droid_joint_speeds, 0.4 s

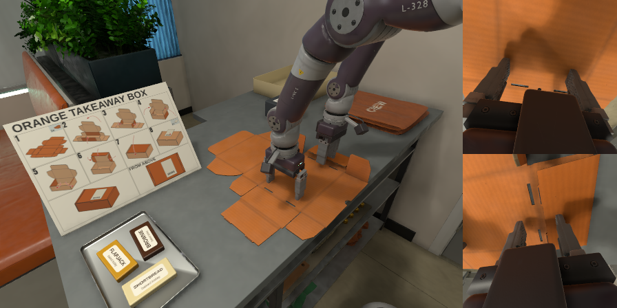R joints -7 61 12 89 17 18 -9, 474 -114 27, 0 10 -100, 0 -100 -10, 50. L joints -12 54 36 63 10 27 -87, 493 77 16, 0 -8 -100, -100 1 0, 93. Torso joints 781. Base. Camera 174 531 498, 64 -53 -56, -67 -74 -7

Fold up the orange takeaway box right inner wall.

[0.02, -0.08, 0.00, 0.05, -0.02, 0.03, 0.00, 0.46, 0.00, 0.00, 0.00, 0.00, 0.00, 0.00, 0.00, 0.00, 0.001, 0.000, 0.000, 0.000]
